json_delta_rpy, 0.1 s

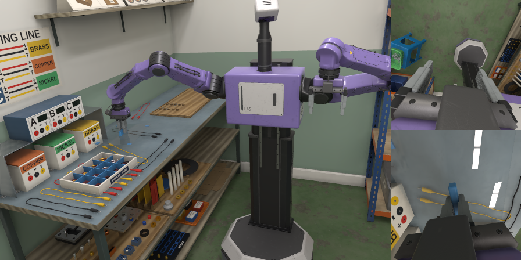R 206 -718 94, -1 0 -100, -17 99 0, 14. L 317 280 301, 0 0 -100, 0 -100 0, 94. Base. Camera 1522 319 714, -84 -39 -37, -39 92 -8

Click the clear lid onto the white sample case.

{"right": {"position": {"x": 23.2, "y": 5.7, "z": -0.1}, "rotation": {"roll": 0.0, "pitch": 0.1, "yaw": -0.6}, "grip": 0.00}}
